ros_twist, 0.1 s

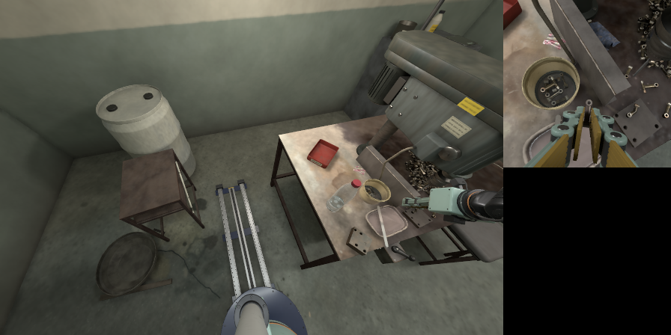R 742 387 143, 21 35 -91, 85 -52 0, 10. Base. Camera -2 279 841, 14 55 -83, 97 -24 0

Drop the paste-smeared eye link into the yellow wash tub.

twist: {linear: {x: -0.054, y: 0.228, z: -0.022}, angular: {x: 0.04, y: -0.07, z: 0.13}}
gripper: {position: 0.000}
cmd_vel: {linear: {x: 0.000, y: 0.000}, angular: {z: 0.00}}
